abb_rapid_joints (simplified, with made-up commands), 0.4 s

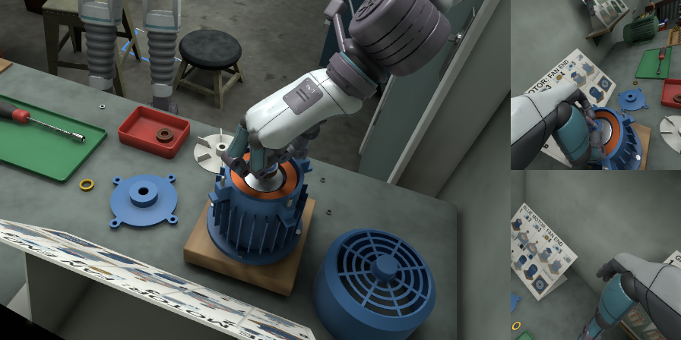R joints 84 37 -61 116 47 -97 64, 682 -70 365, 0 0 -100, 100 0 0, 119, tips 21 -14 152, 30 130 154, 6 130 155. L joints 102 65 -106 88 122 -47 -49, 691 382 180, -7 -4 -100, -55 84 1, 15, tips 24 -33 134, 26 -81 135, 9 -56 79. Torso joints 538. Base. Camera 1102 328 621, -68 6 -73, -4 99 12
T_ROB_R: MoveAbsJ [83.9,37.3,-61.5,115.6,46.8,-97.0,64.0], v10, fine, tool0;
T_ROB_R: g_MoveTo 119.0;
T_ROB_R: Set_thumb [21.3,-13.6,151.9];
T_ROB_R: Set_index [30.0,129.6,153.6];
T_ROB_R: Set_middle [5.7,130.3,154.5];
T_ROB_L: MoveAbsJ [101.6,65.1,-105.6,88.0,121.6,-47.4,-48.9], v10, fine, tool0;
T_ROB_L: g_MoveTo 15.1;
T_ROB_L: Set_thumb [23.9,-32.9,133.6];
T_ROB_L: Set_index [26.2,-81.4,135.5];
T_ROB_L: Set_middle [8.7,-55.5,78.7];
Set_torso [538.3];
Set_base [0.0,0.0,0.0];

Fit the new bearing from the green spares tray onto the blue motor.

T_ROB_R: Set_index [30.0,129.5,153.6];
T_ROB_R: Set_middle [5.7,130.2,154.5];
T_ROB_L: MoveAbsJ [101.6,65.1,-105.7,88.0,121.5,-47.3,-48.7], v10, fine, tool0;
T_ROB_L: g_MoveTo 15.0;
T_ROB_L: Set_thumb [23.5,-32.4,133.7];
T_ROB_L: Set_index [26.2,-81.8,135.9];
T_ROB_L: Set_middle [8.7,-54.7,79.2];
